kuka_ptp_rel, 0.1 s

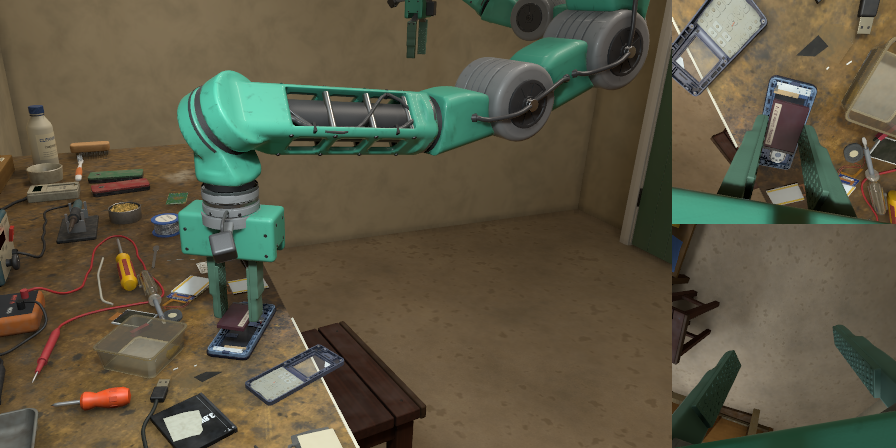R joints 24 -10 93 34 107 163 82, 444 -439 1006, 0 0 -100, 0 -100 0, 104. L joints 48 8 49 40 140 119 12, 371 650 792, 0 0 -100, 98 18 0, 33. Torso joints 423. Base. Camera 32 1178 1160, 35 -86 -37, -93 -37 0

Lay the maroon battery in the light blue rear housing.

L: PTP_REL {A1 -0.01, A2 -0.25, A3 -0.06, A4 0.16, A5 0.11, A6 -0.20, A7 0.13}
L: GRIP(29.3)
